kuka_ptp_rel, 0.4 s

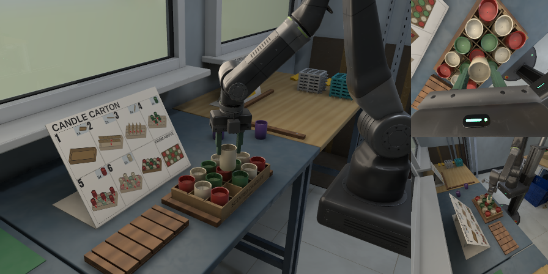R joints -33 30 105 -8 43 82, 445 145 149, 7 -6 -100, -70 -72 0, 48. Torso joints 482. Base. Camera -53 966 625, 53 -74 -41, -81 -58 1

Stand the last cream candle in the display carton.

PTP_REL {A1 -8.16, A2 -0.84, A3 1.94, A4 -0.28, A5 -0.36, A6 8.43}
GRIP(40.7)
